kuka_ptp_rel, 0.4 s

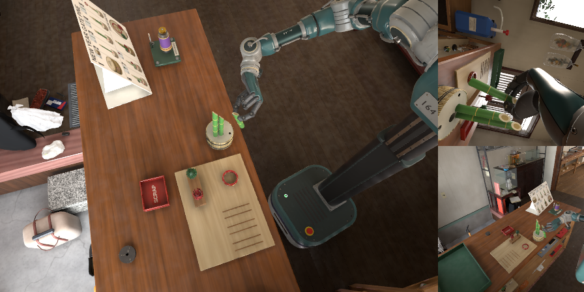R joints -35 45 22 92 -48 67 11, 364 -348 179, 86 27 -44, -23 96 15, 13, tips 15 34 123, 24 61 125, 6 62 125, -10 43 56, -22 42 50. Torso joints 874. Base. Camera 655 35 968, -21 -36 -91, -88 48 1

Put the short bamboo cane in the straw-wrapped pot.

PTP_REL {A1 12.27, A2 -2.34, A3 -0.85, A4 -17.00, A5 3.22, A6 11.13, A7 -16.70}
GRIP(0.0)
